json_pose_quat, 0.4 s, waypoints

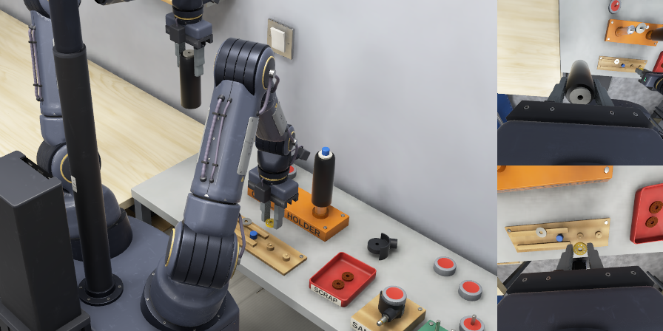R 401 -64 96, 0 0 -100, 0 -100 0, 27. L 442 245 353, 0 0 -100, -1 -100 0, 50. Base. Camera -648 -991 1240, 59 56 -58, 70 -72 1
{"right": {"position": [0.401, -0.064, 0.096], "rotation": [0.001, -1.000, 0.000, -0.001], "gripper": 0.027}, "left": {"position": [0.442, 0.245, 0.353], "rotation": [0.000, 1.000, -0.003, 0.001], "gripper": 0.050}, "base": [0.000, 0.000, 0.000]}

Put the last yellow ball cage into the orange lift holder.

{"right": {"position": [0.408, -0.057, 0.186], "rotation": [0.000, -1.000, 0.000, 0.001], "gripper": 0.000}, "left": {"position": [0.442, 0.245, 0.354], "rotation": [0.000, 1.000, 0.000, 0.000], "gripper": 0.040}}
